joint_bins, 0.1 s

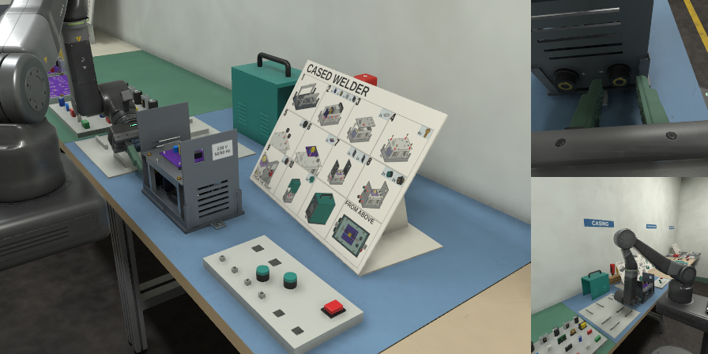R joints -53 65 110 -36 64 -3, 336 85 844, 0 -87 -50, -100 0 0, 34. Torso joints 511. Base. Camera -54 -946 1339, 51 74 -44, 82 -57 0

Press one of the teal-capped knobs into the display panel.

129 118 126 137 135 120 79 128 128 128 128
